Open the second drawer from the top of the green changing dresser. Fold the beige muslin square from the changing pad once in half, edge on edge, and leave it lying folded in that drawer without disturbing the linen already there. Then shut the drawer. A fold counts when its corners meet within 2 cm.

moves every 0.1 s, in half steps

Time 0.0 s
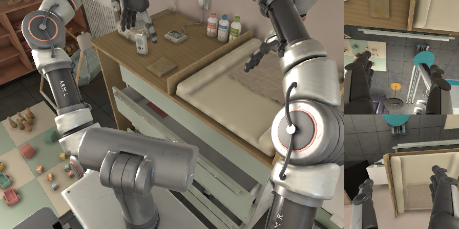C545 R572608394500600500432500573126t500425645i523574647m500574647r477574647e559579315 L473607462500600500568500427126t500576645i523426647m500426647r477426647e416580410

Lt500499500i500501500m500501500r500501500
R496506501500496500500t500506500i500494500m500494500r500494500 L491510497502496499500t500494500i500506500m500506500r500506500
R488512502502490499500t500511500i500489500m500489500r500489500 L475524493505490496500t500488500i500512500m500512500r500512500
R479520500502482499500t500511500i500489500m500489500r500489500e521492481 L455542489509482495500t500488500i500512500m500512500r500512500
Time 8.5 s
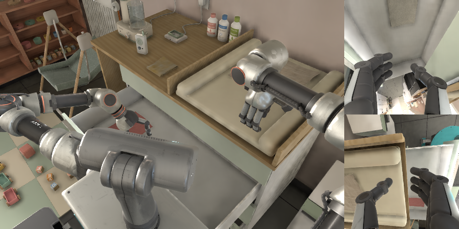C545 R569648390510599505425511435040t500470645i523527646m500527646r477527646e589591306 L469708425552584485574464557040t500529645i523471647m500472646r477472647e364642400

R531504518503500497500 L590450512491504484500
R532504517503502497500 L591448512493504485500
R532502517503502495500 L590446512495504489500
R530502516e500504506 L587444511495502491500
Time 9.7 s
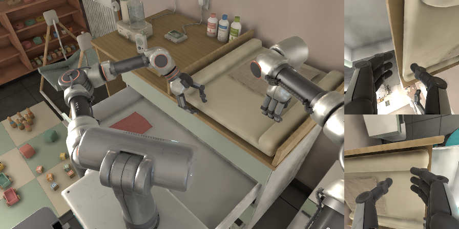C545 R589650402517598510425520437040t500470645i523527646m500527646r477527646e590597311 L527670435559578478573461557040t500529645i523472647m500472646r477472647e413646440

R532504517e500512508 L590448527508496512500e614466530
R531502518503502497500 L589450531513496515500
R531502518505502494500 L588454534515494516500
R531502518505504496500 L590458535518492518500
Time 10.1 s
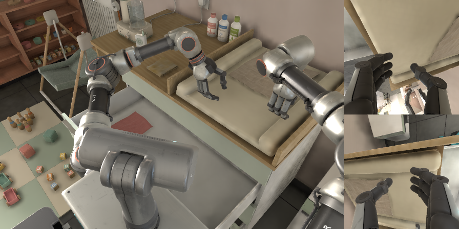C545 R596651406520597512424523440040t500470645i523527646m500527646r477527646e590600313 L546660442550585485575465556040t500529645i523472647m500472646r477472647e439638445

R531502518505504496500 L591462539520492519500
R531500520505502496500 L591468544523492522500
R529498520505504496500 L589474546524490524500
R526498517506504498500 L581480546525492522500
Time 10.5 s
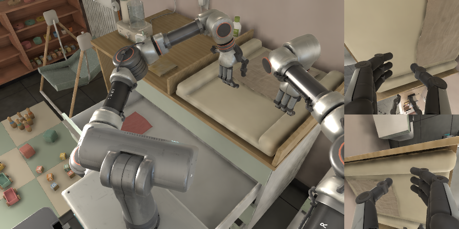C545 R603651410523596515423527443040t500470645i523527646m500527646r477527646e589603316 L566652451536593501577470556040t500529645i523472647m500472646r477472647e468626440

R524498516504504499500 L567488542525492520500
R518496511503502497500 L547494532519494515500
R511496507503502497500 L529496520513496509500
R506498505 L514500512507498504500
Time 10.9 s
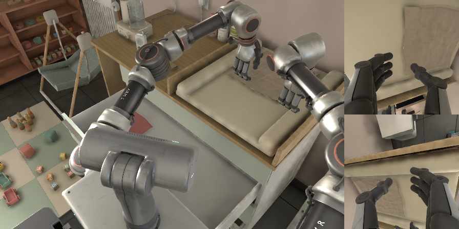C545 R608650412524596517422529445040t500470645i523527646m500527646r477527646e589604318 L577650458524596515579472555040t500529645i523472647m500472646r477472647e486619431

R501500502
hold
hold
B501500501
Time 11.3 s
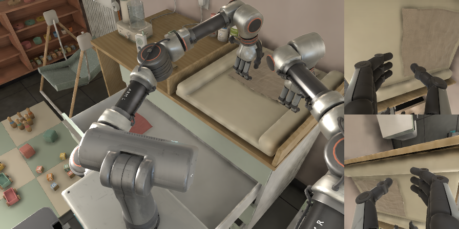C545 R608650413524595517422530445040t500470645i523527646m500527646r477527646e589605318 L578650459524596516579471555040t500529645i523472647m500472646r477472647e487619430

B510500508
B524500520
B539499532
B546498539
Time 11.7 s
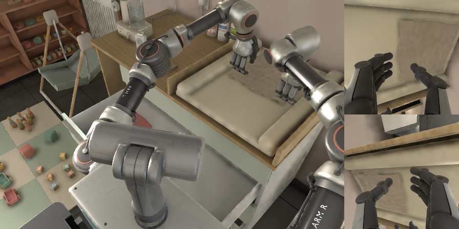C545 R607650425524595519425530441040t500470645i523527646m500527646r477527646e594604330 L575650470523596518575471559040t500529645i523472647m500472646r477472647e486619437

B545497538
B535497529
B518498516
hold
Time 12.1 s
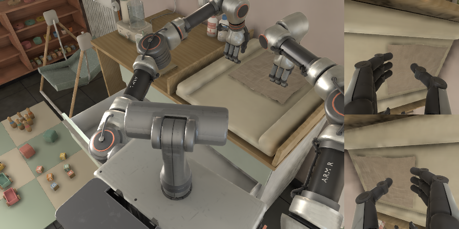C545 R608651448521596520430529434040t500470645i523527646m500527646r477527646e602605351 L572651490521596519570472566040t500529645i523472647m500472646r477472647e485619447

hold
hold
hold
hold
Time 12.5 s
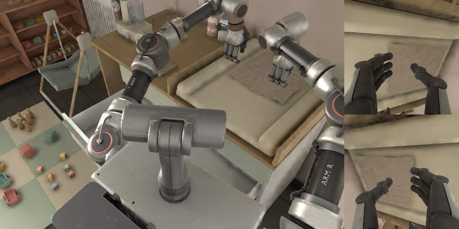C545 R607650446522595520430530435040t500470645i523527646m500527646r477527646e602605350 L571650488521596520570471565040t500529645i523472647m500472646r477472647e485619447

hold
hold
hold
hold
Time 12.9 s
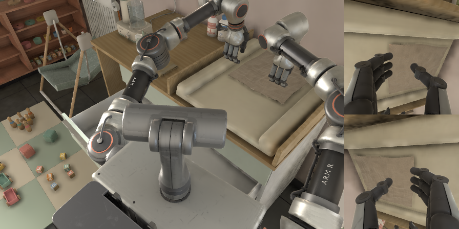C545 R607650446522595520430530435040t500470645i523527646m500527646r477527646e602605350 L571650488521596520570471565040t500529645i523472647m500472646r477472647e485619447

hold
R505514503 L505514503
R511536508 L511534506
R519556515500502500500 L520556511500502500500
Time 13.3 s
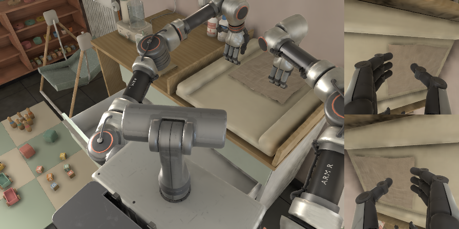C545 R608654447522596520430530435040t500470645i523527646m500527646r477527646e603607351 L572654489521596520570471565040t500529645i523472647m500472646r477472647e486621447

R525568520 L524570514
R523570519500502500500 L524570512
R518564513500502500500 L520562509
R511554508 L511552504502502498500
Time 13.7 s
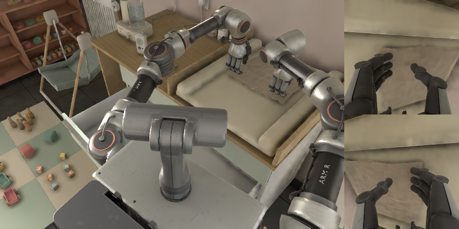C545 R613669451522596519429529436040t500470645i523527646m500527646r477527646e605616354 L577668492521596519571471565040t500529645i523472647m500472646r477472647e490628448

R505544505 L505544503
R500530502 L500530502
R500516500 L500516500
Ri500502501m500502501r500502501 L502510502
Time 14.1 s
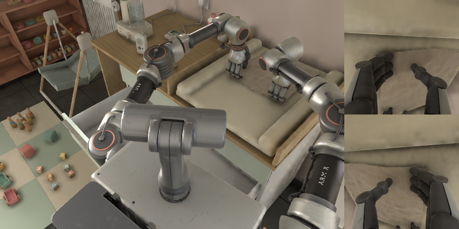C545 R613674452522595520429530436038t500470645i523525645m500525645r477525645e606619355 L577674491523595520571470564038t500529645i523474646m500474646r477474646e489632449

R502510502 L503508504i500497501m500498501
R504508501i500504502m500504502r500504502 Lr500497501
Ri500505502m500505502r500505502 Li500496501m500497501r500496501
Ri500505502r500505502
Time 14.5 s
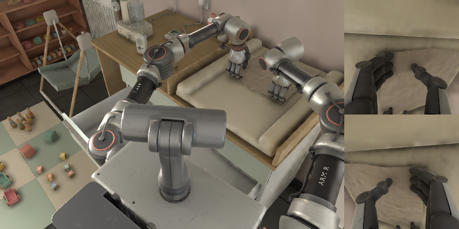C545 R613674452522596520429530436038t500470645i523526646m500526646r477526646e606619355 L577674492522595520571470564038t500529645i523474646m500474646r477474646e489632449

Ri500505502m500505502r500505502 Li500495501m500497501r500496501
R502510502i500506501r500505501 Li500495502r500496501
R495510497i500506501m500505501r500506501 L495508497m500496502r500495501
R484508486m500506501 L484506486i500495502
R472508474i500506501r500506501 L472506476i500494502
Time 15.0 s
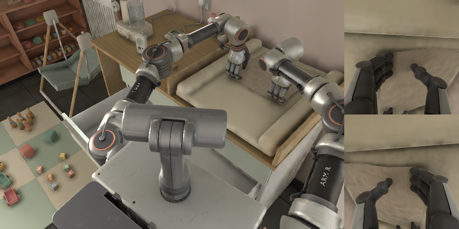C545 R612674450522596520429530436039t500470645i523527646m500526647r477527646e607618353 L576674490522595520571470564038t500529645i523474646m500473647r477473646e486631450

R462506465m500506501 L461508468i500494501
R456506462i500506501m500506501r500506501 L456508462i500494501m500495501r500496501
R454506463i500505502m500506501 L456506462
R455508460 L456506462i500494501
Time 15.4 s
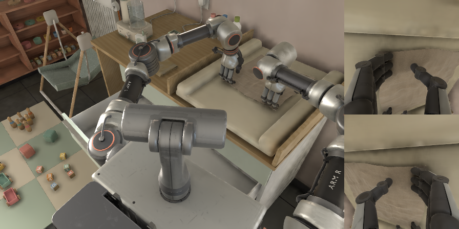C545 R603673442522595520429530436041t500470645i523529647m500529647r477529647e612614348 L567674482523595520571470564039t500529645i523472647m500473647r477472647e474631453

R455508460r500504501 L454506463
R455508460m500504501 L454506461
R455506460i500505501r500503501 L455506460i500495501m500496500r500497501
R458506462 L458506464
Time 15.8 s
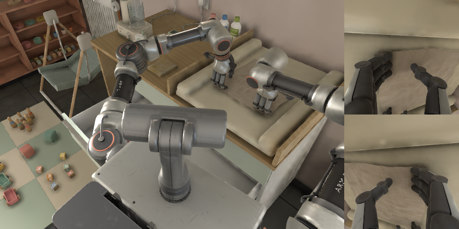C545 R593673433522595520429530436042t500470645i523528647m500529647r477530647e614610343 L557674473523595520571469564040t500529645i523471647m500472647r477471647e462630455

R460508466 L461506468r500498501
R467508471m500503500 L466506473
R476506477m500502500r500502500 L475506480i500496501m500498500r500498500
R486506486i500505500 L486506488
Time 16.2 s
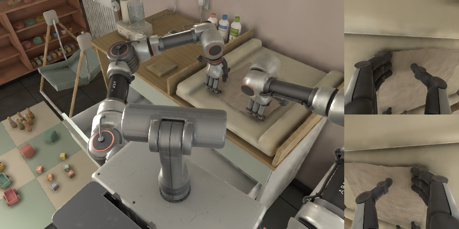C545 R586673427522595520429530436042t500470645i523528647m500530647r477529647e615608341 L550674467523595520571470564041t500529645i523471647m500470647r477471647e455630455

L493506495m500499500r500498500
Rr500501500
Ri500504501m500501501r500501501
Ri500503501 Lm500499501
R502496500r500500501 L500496502i500496501m500500501
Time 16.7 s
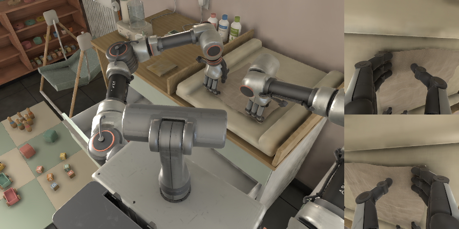C545 R585673426522596520429529436041t500470645i523529647m500529647r477529647e615608341 L549674466522595520571470564041t500529645i523472647m500471647r477471647e454630455

R502480502m500501500 L501480504r500499501
R514472512497500505500i500501500m500499500r500499500 L512472512497500505500m500501500r500501500
R530476524491500509500i500497499m500498499r500499499 L530476524492500511500i500502499m500502499
R548490535486502514500r500499499e489518522 L548490537486500516500i500503499r500502499
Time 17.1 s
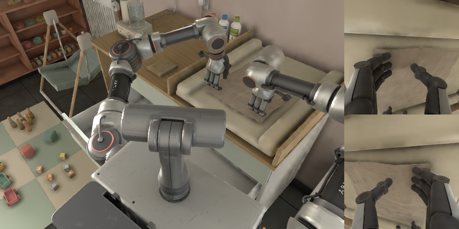C545 R588669429518597517428525435042t500470645i523531647m500529647r477529647e615608342 L552669469518597517572475565041t500529645i523469648m500471647r477471647e460628455

R555502544484502517500e483528533 L556502548485500519500i500503499
R556508546484500517500i500498500e478536540 L556508550484500517500
R553508542484500517500e469540547 L552508547486500516500
R544506536488502514500e463536546 L544506536490500514500i500501500
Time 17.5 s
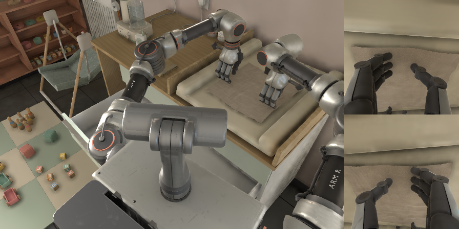C545 R600670438505600504426506433040t500470645i523528647m500528646r477528647e609616351 L564670479505600504574494567040t500529645i523471647m500472646r477472646e484628450

R534504525491502509500 L533504527494500511500
R521502515497500505500 L519502517497500507500
hold
hold
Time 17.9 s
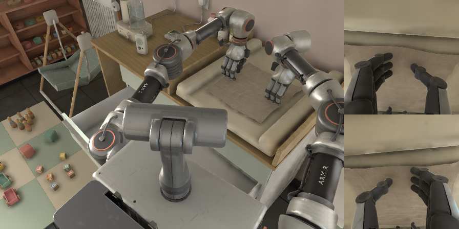C545 R605671442500600500425499434040t500470645i523528647m500528646r477528647e604620356 L568670483500600499575501567040t500529645i523472647m500472646r477472646e497628444

L498500500500500500500
hold
R502504500 L502504500
R500514498 L502514498
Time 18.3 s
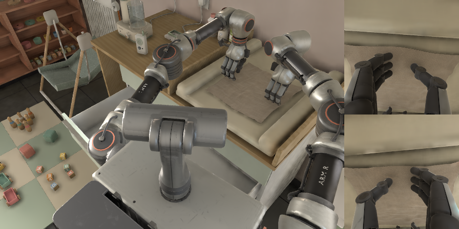C545 R605671442500600500425500434040t500470645i523528647m500528646r477528647e605620356 L568671483500600499575501567040t500529645i523472647m500472646r477472646e497628444

R498526498498502500500 L500526498
R496530499 L500530500502502500500
R496526499 L500524500
R498516498 L500508498
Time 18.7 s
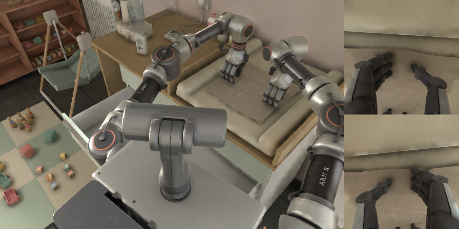C545 R604676441500600499425500434040t500470645i523527646m500528646r477528646e606622356 L568676483500600500575500566040t500529645i523472646m500472646r477472646e495631446

R500510500
R502508502
R500506502i500502501r500501501 L502506502
Rt500501501m500501501
Ri500502501r500501501
Ri500503501 L500506502
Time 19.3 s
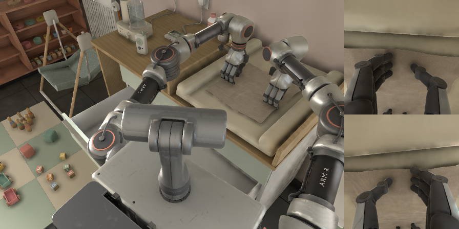C545 R604675441500600499425500434040t500470645i523527647m500528647r477527647e606622356 L568676482500600501575500566039t500529645i523472646m500472646r477472646e495631446

Lt500501500r500500501
Rt500504500i500497500m500497500r500497500 Lt500497500i500503500m500503500r500503500
Rt500506500i500495500m500495500r500495500 Lt500495500i500505500m500504500r500504500
Ri500495500m500495500r500495500 Lm500504500r500505500
R502508502t500506500i500495500m500495500r500495500 Lt500495500i500505500m500504500r500504500
